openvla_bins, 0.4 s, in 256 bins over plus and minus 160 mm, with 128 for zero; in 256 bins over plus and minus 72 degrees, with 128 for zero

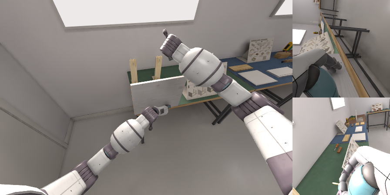R 194 -271 737, -15 4 99, 98 -16 16, 0, tips 24 49 134, 27 67 137, 8 54 84. L 101 92 865, -16 -9 98, -98 15 -14, 119, tips 21 14 152, 33 -130 154, 9 -130 154. Base. Head 2 46. Camera 1537, 0 -70 -72

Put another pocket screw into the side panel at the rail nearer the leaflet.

128 128 128 128 128 128 0 128 128 128 128 128 128 128 128 128 123 113 142 128 128 128 255 128 128 128 128 128 128 128 128 128 128 128 128 128 128
